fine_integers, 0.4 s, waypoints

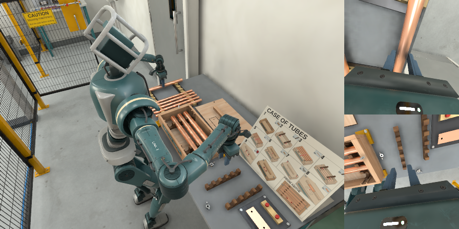R 326 -427 184, -1 0 -100, 1 -100 0, 31. L 399 467 42, -1 0 -100, 0 100 0, 32. Base. Camera -55 -860 941, 27 70 -66, 90 -42 -8
32627,-42687,18383,31414,112,-183,3053,39911,46713,4153,-4,-31362,-17,3248,0,0,0

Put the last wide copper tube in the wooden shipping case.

32628,-42692,18386,31415,111,-184,3053,39955,46691,3104,-117,-31414,0,3248,5,5,-2
